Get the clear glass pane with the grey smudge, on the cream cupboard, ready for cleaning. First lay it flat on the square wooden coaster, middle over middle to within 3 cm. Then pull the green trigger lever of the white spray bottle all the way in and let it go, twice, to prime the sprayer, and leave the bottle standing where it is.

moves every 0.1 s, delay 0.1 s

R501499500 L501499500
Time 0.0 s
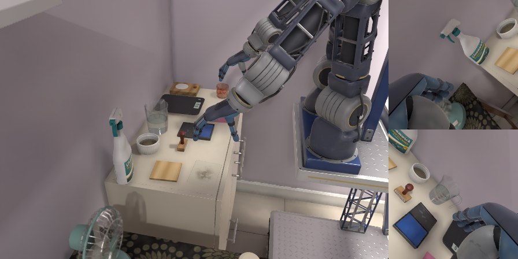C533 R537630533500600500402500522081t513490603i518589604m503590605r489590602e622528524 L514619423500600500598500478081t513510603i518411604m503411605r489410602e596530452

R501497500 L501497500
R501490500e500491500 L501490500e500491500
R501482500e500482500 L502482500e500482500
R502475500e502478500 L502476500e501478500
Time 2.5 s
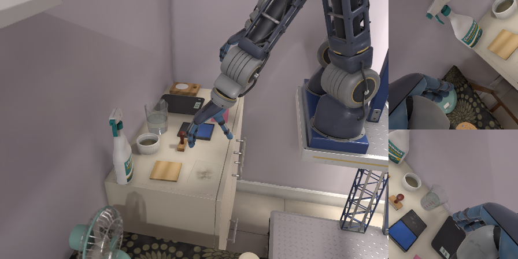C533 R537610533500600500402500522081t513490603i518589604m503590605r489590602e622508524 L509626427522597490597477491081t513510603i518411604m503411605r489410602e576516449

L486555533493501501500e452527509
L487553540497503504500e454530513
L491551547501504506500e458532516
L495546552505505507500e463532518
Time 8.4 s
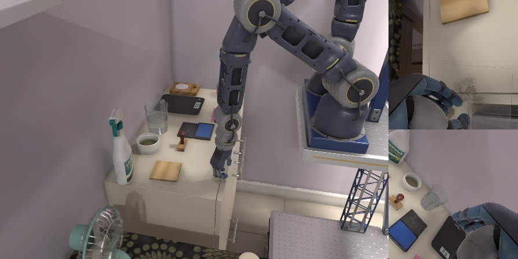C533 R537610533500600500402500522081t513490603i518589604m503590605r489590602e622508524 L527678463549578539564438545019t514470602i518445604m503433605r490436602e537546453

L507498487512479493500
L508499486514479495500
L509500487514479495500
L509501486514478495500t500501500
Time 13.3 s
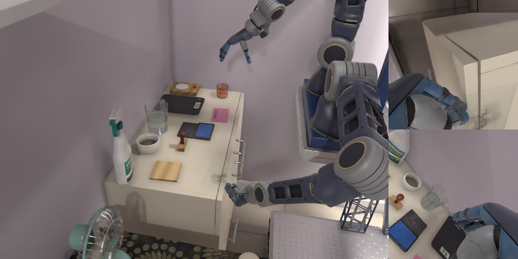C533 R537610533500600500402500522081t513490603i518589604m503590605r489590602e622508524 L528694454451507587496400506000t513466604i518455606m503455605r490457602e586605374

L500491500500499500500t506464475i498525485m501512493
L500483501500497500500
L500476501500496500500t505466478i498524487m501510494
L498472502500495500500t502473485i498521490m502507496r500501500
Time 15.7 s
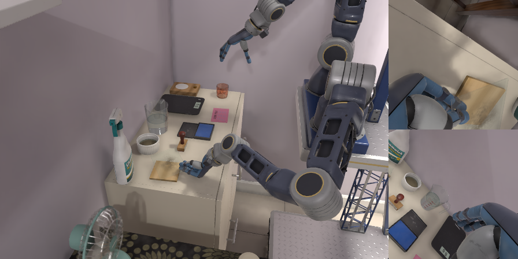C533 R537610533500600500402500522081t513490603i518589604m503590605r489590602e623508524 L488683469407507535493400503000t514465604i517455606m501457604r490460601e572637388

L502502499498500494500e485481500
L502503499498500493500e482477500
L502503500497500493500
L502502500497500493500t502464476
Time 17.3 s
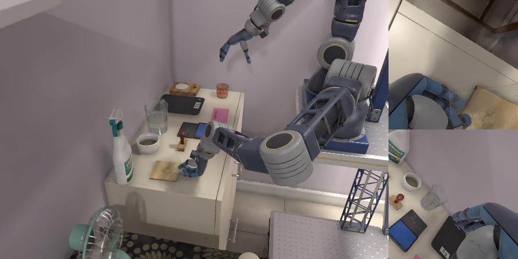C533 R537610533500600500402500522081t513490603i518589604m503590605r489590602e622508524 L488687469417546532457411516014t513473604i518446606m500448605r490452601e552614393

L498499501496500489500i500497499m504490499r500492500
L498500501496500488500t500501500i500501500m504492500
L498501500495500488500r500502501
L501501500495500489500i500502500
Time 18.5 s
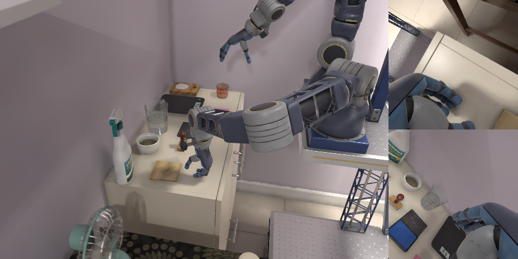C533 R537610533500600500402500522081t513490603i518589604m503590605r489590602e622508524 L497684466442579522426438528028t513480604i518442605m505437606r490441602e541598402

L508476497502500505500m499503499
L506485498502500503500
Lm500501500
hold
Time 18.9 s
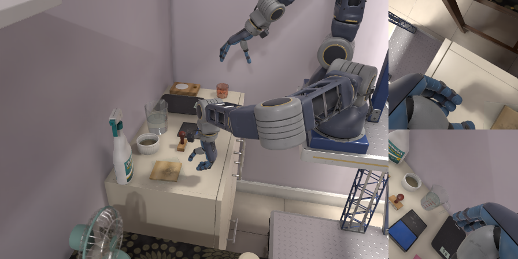C533 R537610533500600500402500522081t513490603i518589604m503590605r489590602e622508524 L500676465438575524430434526027t513480604i518442605m503441605r490441602e546593397

hold
hold
L497493501495502504500t500506500i500493500m500494500r500494500
L492486502489503507500t500518500i500481500m500482500r500486501
L489482502485504509500t500528499i500471499m500472500r500473500
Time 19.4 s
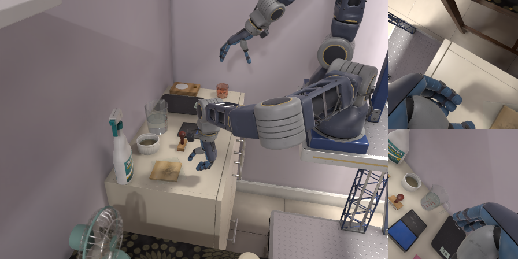C533 R537610533500600500402500522081t513490603i518589604m503590605r489590602e622508524 L499675465437574522432433529029t513481604i518440605m503440605r490439602e545591398

L487479502482505511500t500524499m500476500r500480500e482478527
L485478502480506512500r500486498e482480529
L483478503479506512500r500493499e482480532
L481478503479506513500e483482534
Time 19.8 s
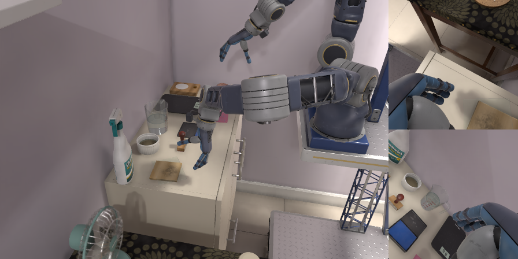C533 R537610533500600500402500522081t513490603i518589604m503590605r489590602e622508524 L493667465427567509445434551081t513509604i518411604m503411606r489414603e538582409

L481478502479506513500e485484533
L481480502479506513500e487487531
L481482502480506513500e488492532
L482483502479506513500e489494530
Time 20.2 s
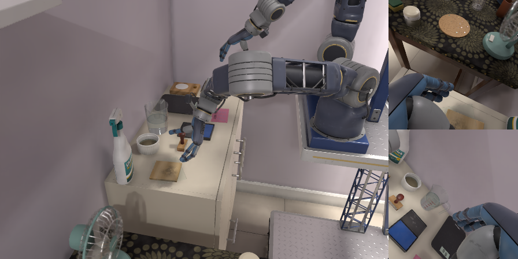C533 R537610533500600500402500522081t513490603i518589604m503590605r489590602e622508524 L483657466415553497463445575081t513510603i518411604m503410606r489410602e531575424

L482484501479506513500e489499531
L482486501479506513500
L481487501479506513500
L481487501480506513500
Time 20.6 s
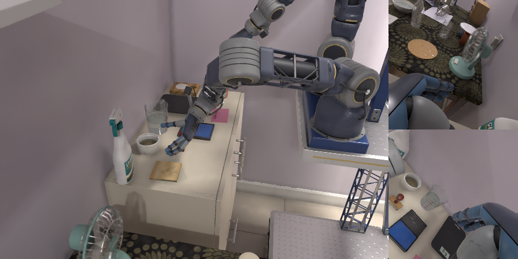C533 R537610533500600500402500522081t513490603i518589604m503590605r489590602e622508524 L475650466406533492480466592081t513510603i518411604m503410606r489410602e526574437

L481488501480506512500e494502528
L481490500480506512500e495501532
L481490500481506512500
L484491500484505510500
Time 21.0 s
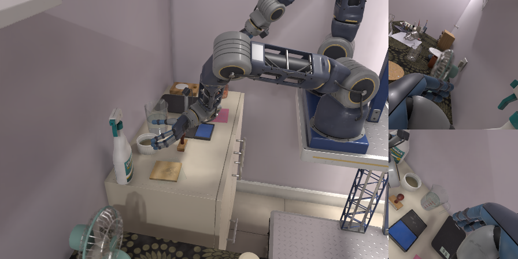C533 R537610533500600500402500522081t513490603i518589604m503590605r489590602e623508524 L465644467401513494493494600081t513510603i518411604m503410606r489410602e524575450

L489494500488503507500
L494496500493502504500
hold
hold
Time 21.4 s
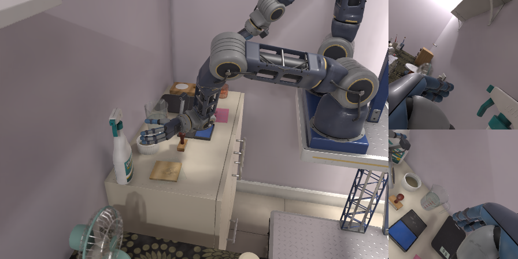C533 R537610533500600500402500522081t513490603i518589604m503590605r489590602e623508524 L460641467400501498499512599081t513510603i518411604m503410606r489410602e522577456

hold
hold
L491500498
L480499497501500501500
L474498497
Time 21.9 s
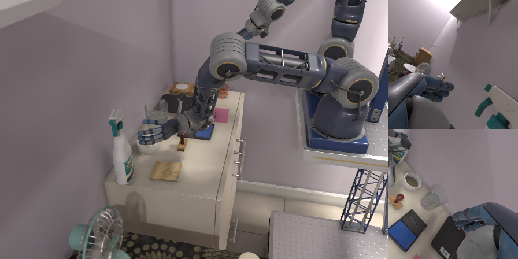C533 R537610533500600500402500522081t513490603i518589604m503590605r489590602e623508524 L456642466400501499499512599081t513510603i518411604m503410606r489410602e522578456

L472498498
L472499499
L473499499
L478499499
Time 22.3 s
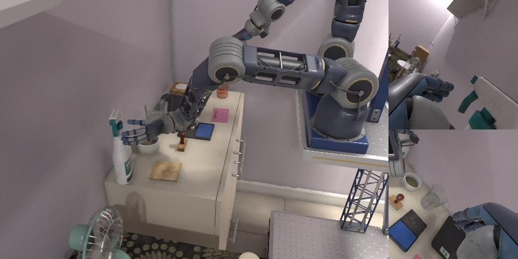C533 R537610533500600500402500522081t513490603i518589604m503590605r489590602e623508524 L444641466400500499499512599081t513510603i518411604m503410606r489410602e522581457

L484498499
L492499499
L498499500
hold
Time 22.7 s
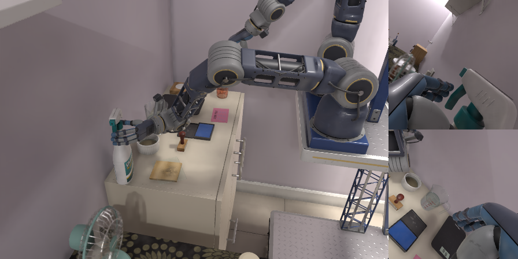C533 R537610533500600500402500522081t513490603i518589604m503590605r489590602e623508524 L437641465400500499499512599081t513510603i518411604m503410606r489410602e521584458

hold
Lt500491501i500505501m500505500r500505500
hold
Lt500492501i500506501r500504500
Lt499494500i500505500m500504500r500504500
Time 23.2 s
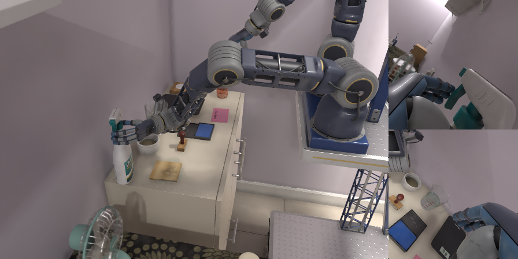C533 R537610533500600500402500522081t513490603i518589604m503590605r489590602e623508524 L437641465400500499499512599075t513502604i518416605m503414606r489414602e521584458

Lt499495500i500505500m500504500r500504500
Lt500495500i500504500m500504500r500504500
Lt500501500i500504500m500504500r500504500
Lt500501500i500504500m500504500r500505500
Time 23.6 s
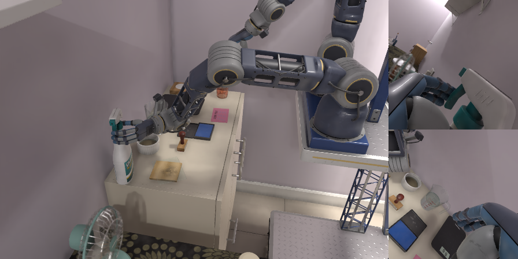C533 R537610533500600500402500522081t513490603i518589604m503590605r489590602e623508524 L437641465400500499499512599065t513499604i518423606m503419605r490420602e521584458

Li500504500m500505500r500505500
Li500504500m500505500r500505500
Li500499500m500505500r500505500
Lm500505500r500505500
Lm500505500r500505500
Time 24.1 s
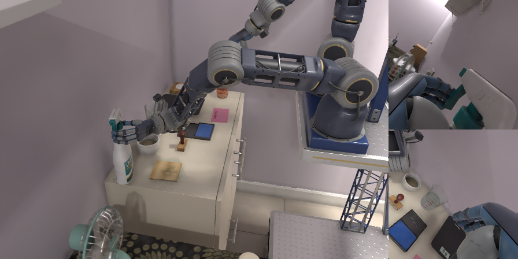C533 R537610533500600500402500522081t513490603i518589604m503590605r489590602e623508524 L437641465400500499499512599062t513500604i518424605m504426605r490427602e521584458

Lm500505500r500505500
Lt500490500i500505500m500502499r500501500
Lt501473499i500514500m500507499
Lt503458492i499523498m500512498
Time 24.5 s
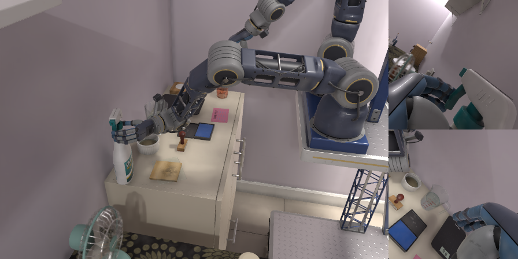C533 R537610533500600500402500522081t513490603i518589604m503590605r489590602e623508524 L437641465400500499499512599059t513498604i518425605m503428605r490431602e521584458

Lt503456489i499525497m500514497
Lt502459486i500529494m500515496r500504500
Lt502462485i501533492m501516496r500508500
Lt503462485m501516496
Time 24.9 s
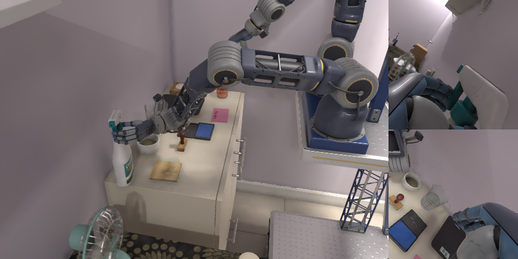C533 R537610533500600500402500522081t513490603i518589604m503590605r489590602e623508524 L438642465400500499499511599044t513487605i517427606m503434605r490433602e521584458

Lt503461485
Li499530493m500513497r500502500
hold
hold
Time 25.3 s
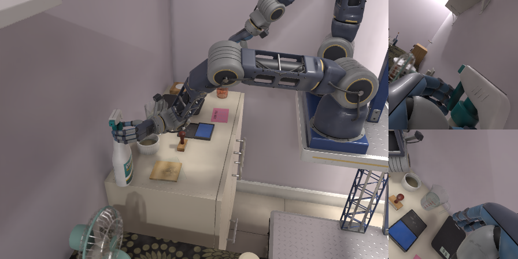C533 R537610533500600500402500522081t513490603i518589604m503590605r489590602e623508524 L438641465400500499499511599044t513488604i518429605m503436605r490439602e521584458

hold
L501499501500499500500
L501499502501499500500
L501499502503500500500
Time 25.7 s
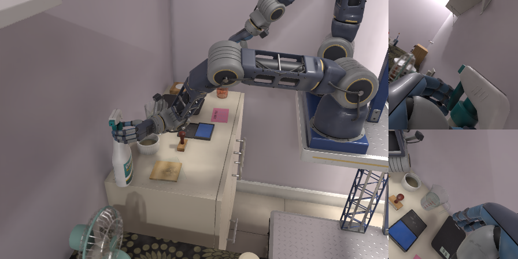C533 R537610533500600500402500522081t513490603i518589604m503590605r489590602e623508524 L437641465400500498498511599043t512488604i517429605m503436605r490439602e521584459

L501499502
L501499503503500500500
L501499503503500500500
L501499502503500500500
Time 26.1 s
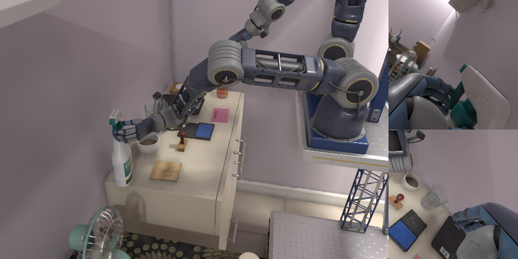C533 R537610533500600500402500522081t513490603i518589604m503590605r489590602e623508524 L437641466400500498498507600043t511487604i518429605m503436605r490439602e521583458

L501500502503500500500
L501499503503500500500
hold
Lt508461486i498531493m501514496
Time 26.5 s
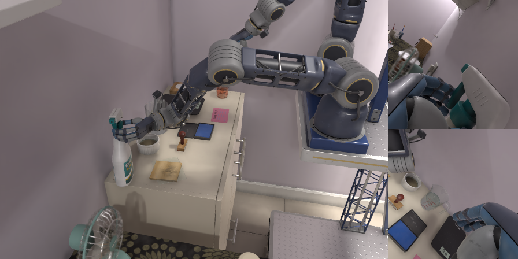C533 R537610533500600500402500522081t513490603i518589604m503590605r489590602e623508524 L437641467400500498498503600043t509487604i519429605m503435605r490439602e521583458

hold
L501498500501500501500
L501498500
Lt508460485
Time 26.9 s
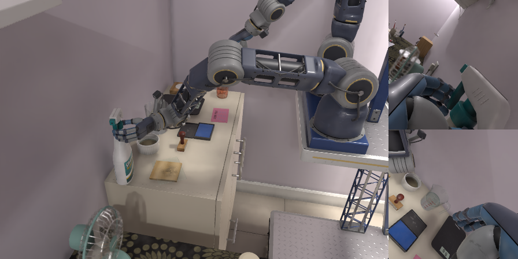C533 R537610533500600500402500522081t513490603i518589604m503590605r489590602e623508524 L437641468400500498498502600043t511487604i518429605m503436605r490439602e521583458

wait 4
L501497500
hold
L501497501
Lt509460485i498531492
L501497500
Lt508469491i499524496m500510497
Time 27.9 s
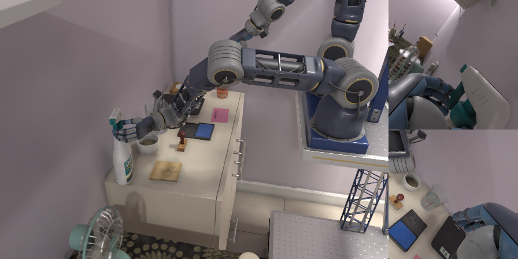C533 R537610533500600500402500522081t513490603i518589604m503590605r489590602e623508524 L437641468400500498498502600043t510488604i518429605m503436605r490439602e521583458

L501497498498500500500t503489499i501508500m500504500
L501497496496500500500t500501500i501499500m501499500r500499500
L501498495495500500500t500502500i501497500m501496500r500496500
L501499496494500500500t500501499i501496500m501496499r500494500
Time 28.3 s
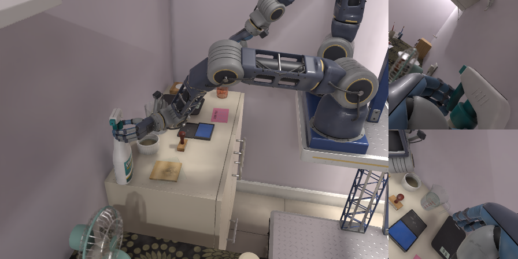C533 R537610533500600500402500522081t513490603i518589604m503590605r489590602e623508524 L437641467400500498498505600050t510492604i518427605m502433606r490439602e521583458

L501500497t502510499i500485499m502489499r500484500
L502500498498500500500t502514499i500484497m502485498r500481500
Lt502512500i499490498m502486499
Lt501502500i499500500m500495499r500492499
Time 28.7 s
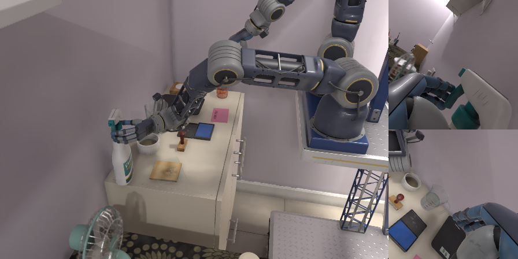C533 R537610533500600500402500522081t513490603i518589604m503590605r489590602e623508524 L437641465400500498498511599077t512504604i518412604m503419605r490423603e521584459

Lt500497501i500506502m499501501
L501499500i500506502m499503501
Li500504501
Lt500499500m500502500
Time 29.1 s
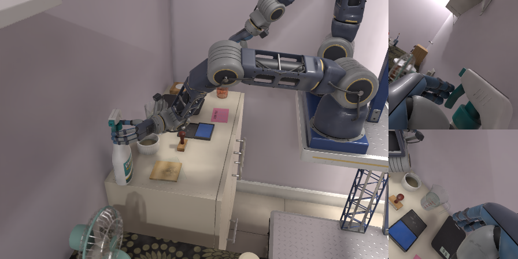C533 R537610533500600500402500522081t513490603i518589604m503590605r489590602e623508524 L438641465400500498498511599080t512507604i518414605m503414605r489415602e521584459

Lm500501500
hold
hold
L501500500
hold
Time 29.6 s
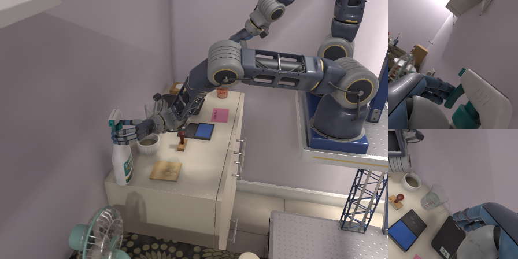C533 R537610533500600500402500522081t513490603i518589604m503590605r489590602e623508524 L438641465400500498498511599077t513506604i518416606m503416605r489415602e521584459

hold
hold
L501499497t500494500i500504500m500505500r500506500
L501499495
Lt500495500i500504500m500505500r500506500
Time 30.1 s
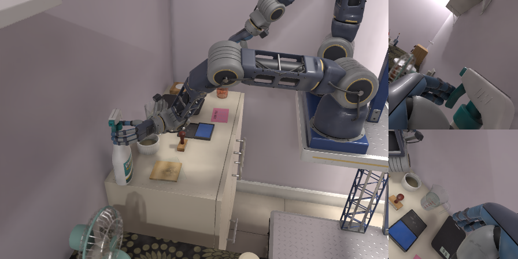C533 R537610533500600500402500522081t513490603i518589604m503590605r489590602e623508524 L437641464400500498498511599069t513501605i518420606m503420605r490420602e521584458

Lt500495500i500504500m500505500r500506500
Lt500497500i500504500m500505500r500506500
Lt500499500i500504500m500505500r500506500
L501498500501500500500i500504500m500505500r500506500
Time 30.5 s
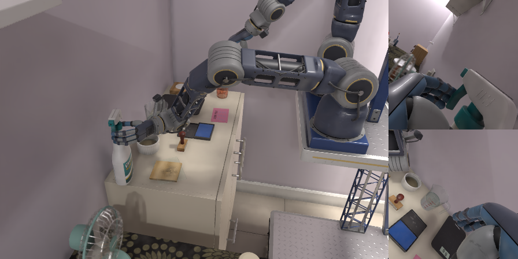C533 R537610533500600500402500522081t513490603i518589604m503590605r489590602e623508524 L437641464400500498498511599062t513499604i518424606m503425605r490426602e521584458

L501498501503500500500i500504500m500505500r500505500
L502499502503500500500i500499500m500505500r500505500
L502499503503500500500t501491501i500503500m500502500r500501500
L501499503503501500500t502473499i500513500m500506499
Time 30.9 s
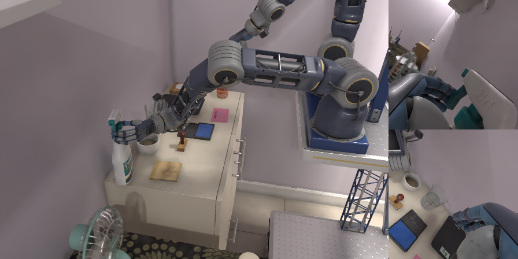C533 R537610533500600500402500522081t513490603i518589604m503590605r489590602e623508524 L438641465400500498498508600061t512500604i518425606m503428606r490433602e521583458

L501499503503501500500t503458492i499523498m500512498
L501498502503500500500t504456489i499526496m500514497
L501498501t504460486i500530493m500515496r500502500
L501497501501500501500t504462485i500533491m501516496r500507500
